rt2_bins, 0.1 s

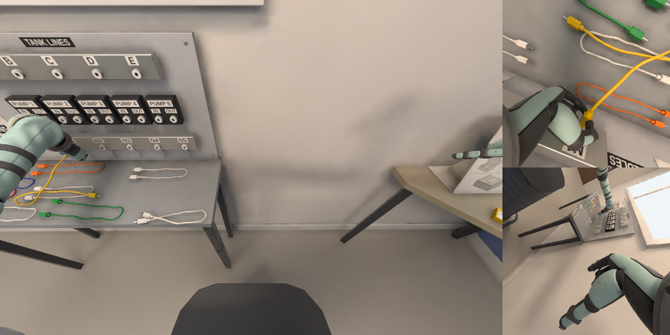R 343 -442 1155, 45 -12 -88, 26 97 0, 60, tips 13 -11 103, 13 89 104, 5 36 63. L 564 652 958, 44 80 -40, -13 49 86, 4, tips 14 -26 90, 16 -48 91, 5 -38 52. Base. Head 0 43. Camera 130 1 1381, 65 0 -76, 0 -100 0

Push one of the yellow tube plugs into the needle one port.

0 128 128 128 128 128 128 63 128 128 128 128 128 128 128 128 128 128 128 128 128 128 128 255 127 127 127 128 129 127 128 128 128 128 128 128 128 128
